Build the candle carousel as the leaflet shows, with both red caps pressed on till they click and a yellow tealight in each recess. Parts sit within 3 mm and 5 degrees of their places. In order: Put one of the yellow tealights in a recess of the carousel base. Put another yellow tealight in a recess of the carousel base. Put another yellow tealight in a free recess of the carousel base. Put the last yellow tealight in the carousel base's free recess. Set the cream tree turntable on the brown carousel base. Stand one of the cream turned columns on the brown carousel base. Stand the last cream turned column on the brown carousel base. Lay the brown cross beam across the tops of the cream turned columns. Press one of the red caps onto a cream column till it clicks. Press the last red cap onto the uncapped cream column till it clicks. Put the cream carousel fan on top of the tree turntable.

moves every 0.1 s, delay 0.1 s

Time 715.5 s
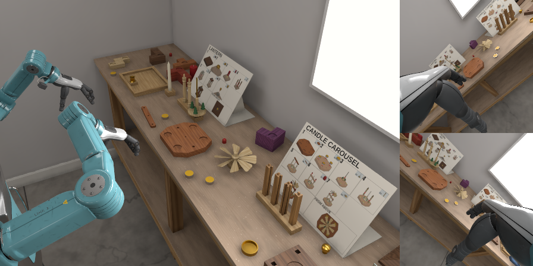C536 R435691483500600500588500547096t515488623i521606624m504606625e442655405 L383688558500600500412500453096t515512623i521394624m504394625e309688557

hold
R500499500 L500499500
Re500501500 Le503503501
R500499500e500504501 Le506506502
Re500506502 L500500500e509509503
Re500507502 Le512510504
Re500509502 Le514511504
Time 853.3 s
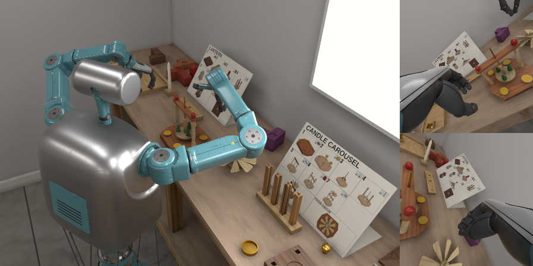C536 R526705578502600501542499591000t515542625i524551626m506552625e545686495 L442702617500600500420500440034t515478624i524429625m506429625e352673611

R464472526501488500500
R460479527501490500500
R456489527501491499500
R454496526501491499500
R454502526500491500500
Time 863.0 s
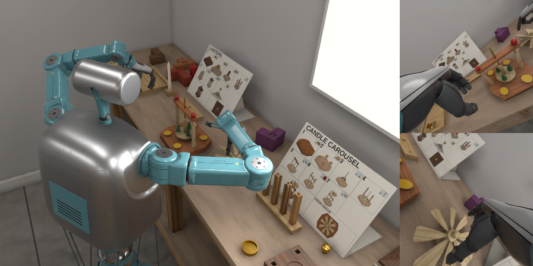C536 R542744562500600500564499577070t516489623i516605624m506543577e548701473 L442702617500600500420500440034t515478624i524429625m506429625e352673611

hold
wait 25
Rt500510502i500488502
Rt500516502i500483502
Rt500515501i500484501
Rt500511500i500488500
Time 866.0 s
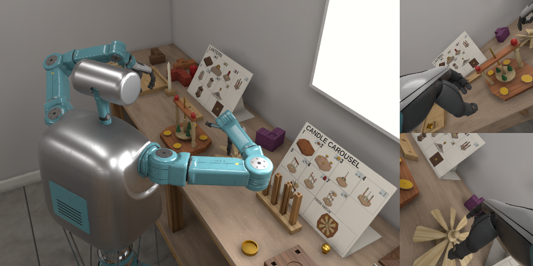C536 R542744562500600500564499577053t516500625i515592626m507544574e548701473 L442702617500600500420500440034t515478624i524429625m506429625e352673611

Rt500509499i500488500
Rt500512500i500490500
Ri500495500
Rt500504500i500497500
Rt500502500
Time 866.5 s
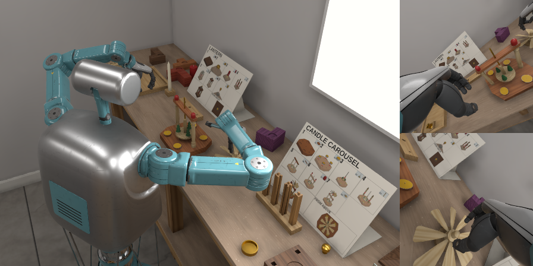C536 R542744562500600500564499577031t516515625i515578625m507544574e548701473 L442702617500600500420500440034t515478624i524429625m506429625e352673611

Rt500498500
Rt500504499i500494499m500500499
Rt500502500i499500500m499500500
R501503499502500501500t500505500i500497500
R502509497506500504500t500501500i500500501m500500501
R502513496507500505500t500505499i501494499m500500499
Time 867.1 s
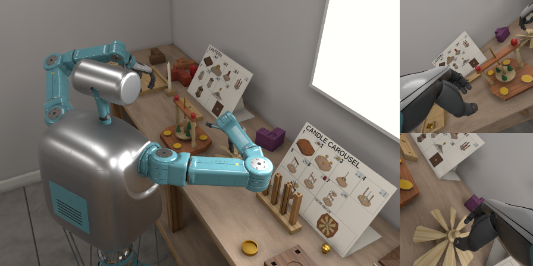C536 R542745562499600503564498577025t516519624i515574625m506544574e548701472 L442702617500600500420500440034t515478624i524429625m506429625e352673611

R501515498505500504500t500502500i500499500m500500501
R500515500t500503500i500496500m500499500
R500514501t500507499i500493499m500500498
R500510501t499500500i499501500m500501500
R499505500m500501501
